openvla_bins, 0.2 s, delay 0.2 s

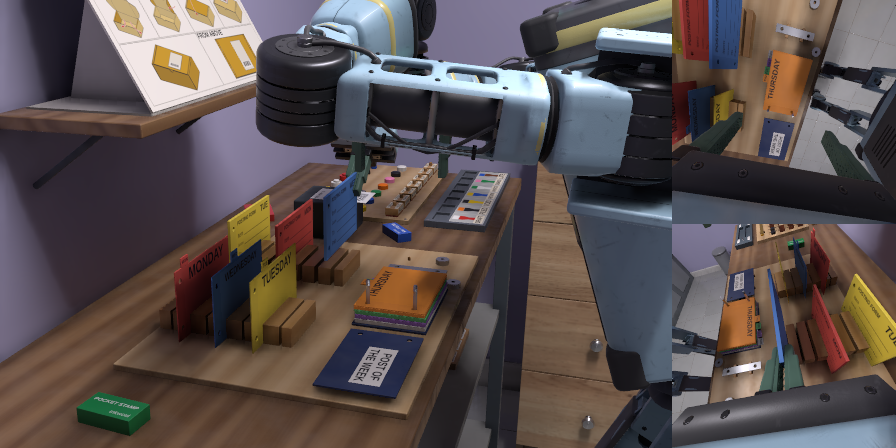R 30 -63 1363, -24 84 -49, -95 -9 30, 4. L 92 -83 1117, 1 95 31, 95 9 -30, 110. Base. Camera 1357, 0 -95 -31

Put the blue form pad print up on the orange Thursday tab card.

135 125 122 120 136 103 0 128 128 128 128 128 128 254 128 128 128
